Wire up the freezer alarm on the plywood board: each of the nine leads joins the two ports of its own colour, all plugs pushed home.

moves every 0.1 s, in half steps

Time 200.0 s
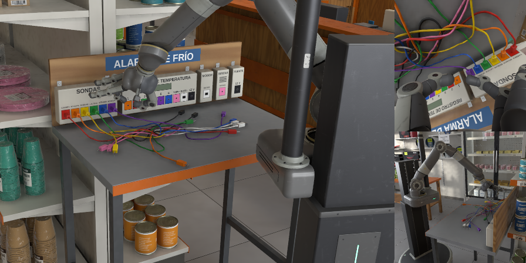C521 R445641680470581551406466498023t500476657i530624658m500522660r470621660e533526604

R544498437500576488500e461518435
R546500433497580488500
R548502432495584487500r500503497
R549502429493586488500
R548502427489584490500
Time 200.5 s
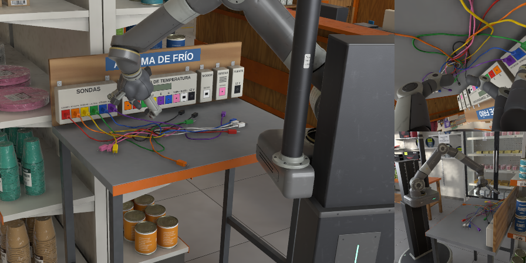C521 R459641662519584551429475566023t500476657i530624658m500522660r470620661e523533591

R550502428489584493500r500503497
R553504429487586494500
R551506430487586494500r500503497
R550506431486586497500r500503497
R550510428486586499500r500503497
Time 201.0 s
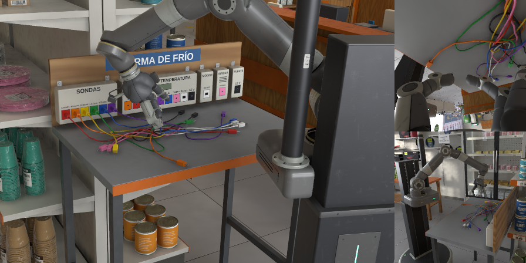C521 R474642642549586512500486599023t500476657i530624658m500522660r470618663e519538593

R551512433485582502500r500503497
R546516440488574503500
R534514452490558503500
R524510467492540502500
R515506482496524500500
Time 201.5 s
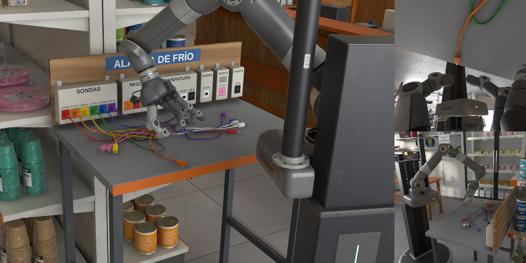C521 R485645626543587475558496582023t500476657i530624658m500522660r470616665e524532596

hold
Rr500506495
R500500500498500501500
Rr500505496
Rr500505496
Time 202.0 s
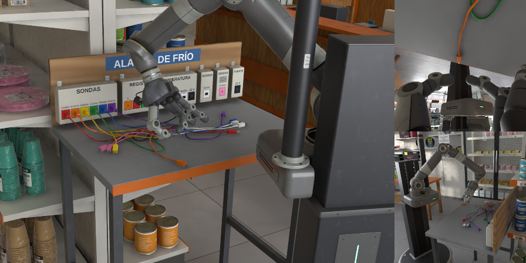C521 R485645625541587472561497579023t500476657i530624658m500522660r470618663e525532596

R501506497r500505496
R504516495r500505496
R509532492e489508490
R514548489
R513554487r500502498
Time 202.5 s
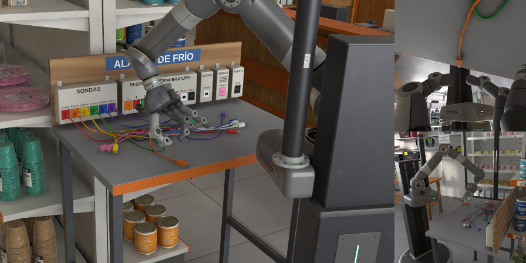C521 R487652623541586472561497579023t500476657i530624658m500522660r470623659e522534595

R513552490
R510546494
R506538494
R502530499
R501524502
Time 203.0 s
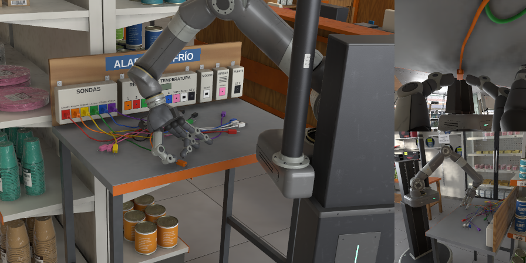C521 R489664622542586471561497579023t500476657i530624658m500522660r470623659e518538596

R501516502
R501510502i500498501
R501508502i500498501
Ri500497502
R503506501i500496503
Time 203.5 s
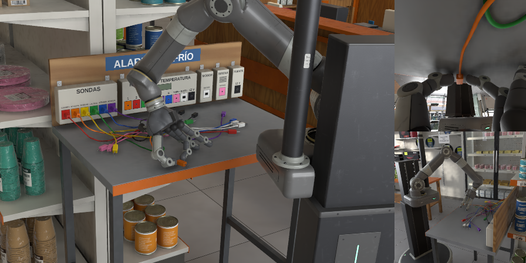C521 R489666622542587474561494579023t500476657i530624657m500522660r470623659e517540595

Ri500496503
Rt500501501i500496503
Rt500505500i500501499m500495500r500502498
hold
Rt500504500m500495500
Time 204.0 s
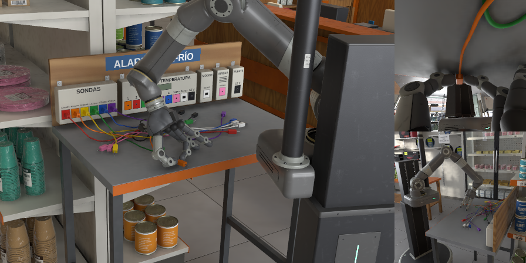C521 R489666622542587474561494579015t500479657i530624657m500518660r470622659e517539595

Rt500503500m500495500
Rt500503501m500495500
Rt500502499m500494497r500502498
Rt500510494i500497503m500481488r500499501
Rt500518488i500493506m500470478r500496504
Rt500520486i500489509m500469476r500493506
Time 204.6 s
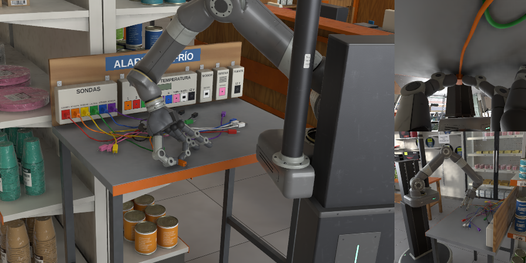C521 R489667622542587474561494579009t500482657i530625657m500514659r470620661e517540595

Rt500521487i500491508m500467476r500491506
Rt500521487i500492506r500492506
Ri500492506r500492505
Ri500493506r500492505
Ri500502499r500515488
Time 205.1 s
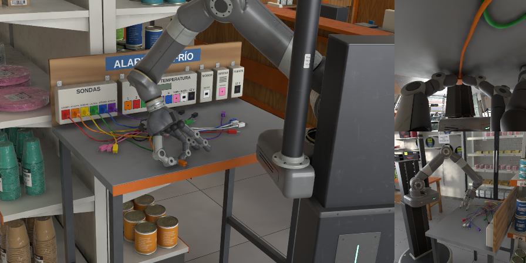C521 R490667622542587474561494579008t500482657i530624657m500514659r470607670e517540595

Ri500499501
Ri500499501r500516487
Ri500496504r500507494
Ri500494506
Ri500493507
Ri500492507
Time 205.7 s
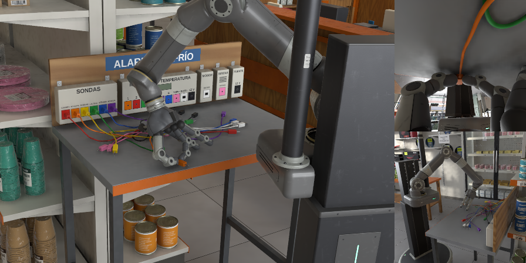C521 R489667622542587474561494579008t500482657i530626656m500514659r470627655e517540595

hold
hold
hold
R501498497
R499490498
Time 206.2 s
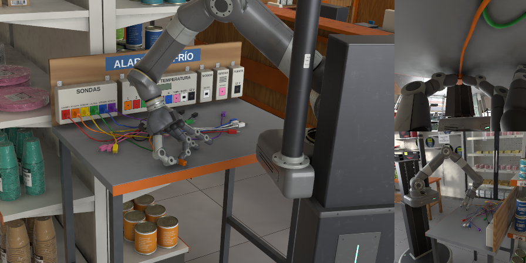C521 R489666622542587474561494579008t500482657i530622659m500514659r470627655e517539595

R497472502494496501500
R492452510497490502500i500506494
R485436525498476501500i500508493
R480430537502458499500
R474434550505440497500
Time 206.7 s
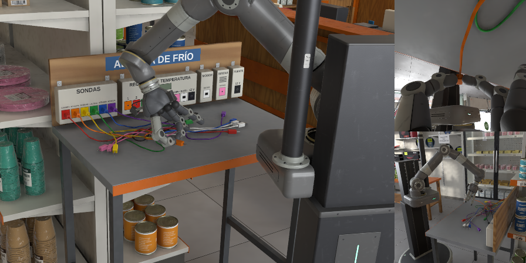C521 R486651629547587486539494592008t500482657i530624658m500514659r470626655e521535595

R469440558506426499500
R470456562507418500500
R471470564510416501500
R469482565510416501500
R469492565509416504500
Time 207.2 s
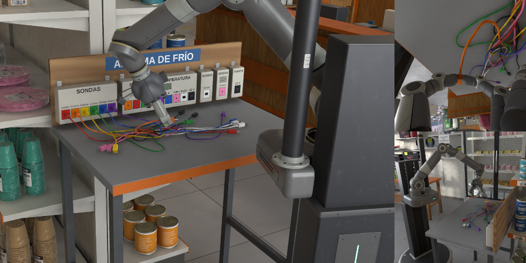C521 R477642648541587528464487592008t500482657i530625657m500514659r470626655e525531591

R470498567508416505500
R472498566507416508500e538468498
R471500564505416509500e545466506
R471500564503414510500e549466520
R472502566502414511500
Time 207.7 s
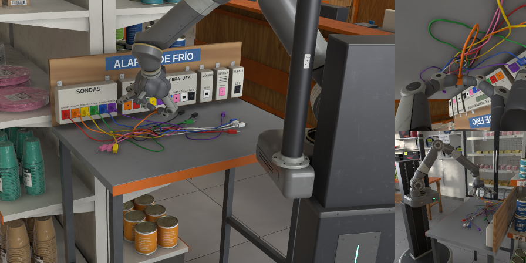C521 R467641666501587549409480537008t500482657i530625657m500514659r470626655e535523593

R472506563502418511500
R477508551501432509500
R482510541500446507500
R485512537497452507500e524500556
R484512535497456507500e522506561
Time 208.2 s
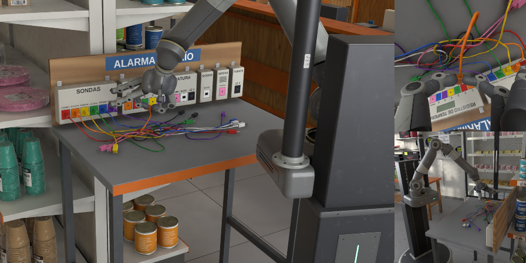C521 R461644679470587540405475482008t500482657i530625657m500514659r470626655e544520608

R484514533499462505500e524510567
R488516530499466505500e528514574
R489518528498466504500e531518579
R488520530498468504500e534526585
R486528532496472505500e532534588
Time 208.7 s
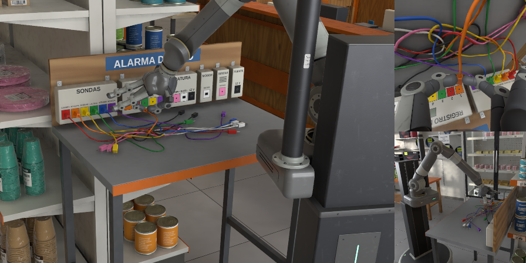C521 R456649687456586527416472453008t500482657i530625657m500514659r470626655e551525627

R486530527498478504500e524538579
R490526518499488503500e511528549
R495518508e501516521
Re499506505
hold
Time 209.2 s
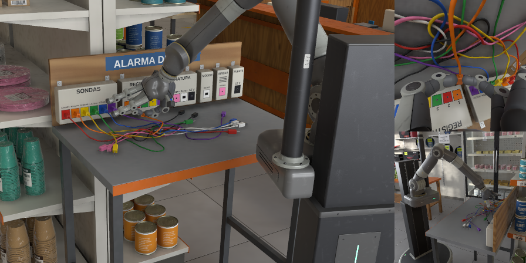C521 R454654690453585522421471446008t500482657i530625657m500514659r470626655e553531639

hold
hold
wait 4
R489500516
R478500534501500502500
R473502544504500502500
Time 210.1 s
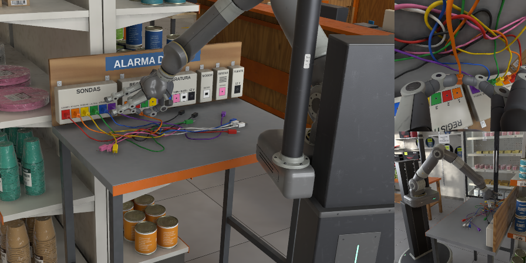C521 R452654694453585523421470446008t500482657i530625657m500514659r470626655e552533641

R472502547
R474500543
R479500538501500502500
R484500528
R488500519
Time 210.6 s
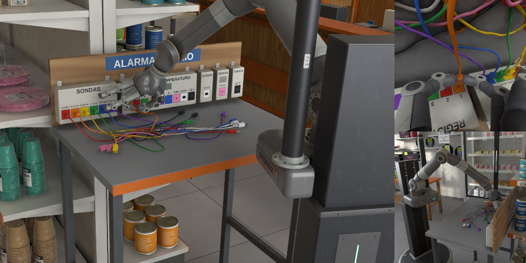C521 R445655705452584524421470446008t500482657i530625657m500514659r470626655e549541647

R490498515503500501500
R493500511
R491500512
R490498515
R488500519
